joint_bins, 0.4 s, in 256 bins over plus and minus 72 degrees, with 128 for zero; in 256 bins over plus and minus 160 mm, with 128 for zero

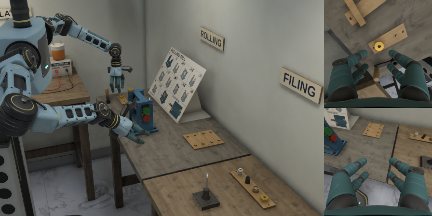R joints 25 82 -56 130 28 -28 135, 461 -217 977, 66 38 -64, 50 -87 0, 47, tips 19 -31 131, 19 32 131, -19 31 131, -19 -31 131. L joints 48 81 -77 85 -94 61 -103, 393 513 867, 0 0 -100, -29 -96 0, 45, tips 18 31 131, 19 -31 131, -19 -31 131, -19 31 131. Torso joints 790. Base. Camera 386 -1447 1681, 12 89 -44, 99 -13 0

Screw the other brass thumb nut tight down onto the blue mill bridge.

128 128 128 128 128 128 128 107 128 128 128 128 128 128 128 128 128 128 128 128 127 126 127 127 127 127 129 102 128 128 128 128 128 128 128 128 128 128 128 128 128 128 128 128
